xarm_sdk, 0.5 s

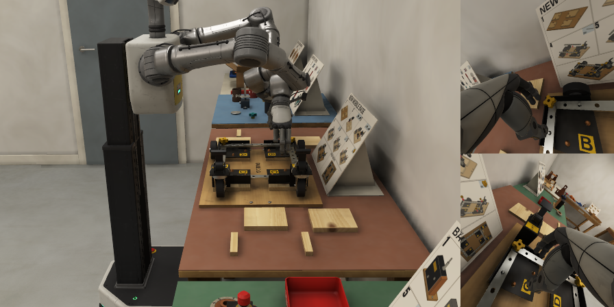R 534 -280 952, 0 0 -100, -7 -100 0, 56, tips 13 16 134, 25 88 136, 7 88 135, -11 43 71. L 532 6 953, 0 0 -100, -83 -56 0, 54, tips 13 -16 134, 25 -87 136, 7 -85 136, -10 -44 71. Base. Camera 398 -1955 1508, -3 94 -33, 100 3 -2
right.set_servo_cartesian([533.6, -280.0, 952.1, -180.0, -0.1, -4.2])
right.set_gripper_position(458)
right.move_thumb(13.0, 16.1, 133.6)
right.move_index(25.3, 88.4, 135.5)
right.move_middle(6.6, 87.9, 135.1)
right.move_ring(-11.2, 43.5, 70.6)
left.set_servo_cartesian([531.8, 6.0, 952.9, -179.9, -0.3, -56.1])
left.set_gripper_position(443)
left.move_thumb(12.9, -15.8, 133.9)
left.move_index(25.4, -86.9, 135.5)
left.move_middle(6.8, -85.1, 135.5)
left.move_ring(-10.4, -43.6, 71.1)
base.move(0.0, 0.0, 0.0)

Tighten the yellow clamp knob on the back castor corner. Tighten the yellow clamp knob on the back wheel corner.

right.set_servo_cartesian([544.1, -293.6, 951.5, -179.9, 0.0, -29.4])
right.set_gripper_position(404)
right.move_thumb(13.5, 17.5, 133.7)
right.move_index(25.3, 84.0, 135.5)
right.move_middle(6.6, 83.8, 135.0)
right.move_ring(-10.4, 43.4, 71.5)
left.set_servo_cartesian([563.4, 13.2, 949.8, -180.1, 0.1, -36.9])
left.set_gripper_position(393)
left.move_thumb(13.7, -17.5, 133.6)
left.move_index(25.4, -82.9, 135.3)
left.move_middle(6.8, -83.5, 136.0)
left.move_ring(-11.2, -43.1, 70.8)
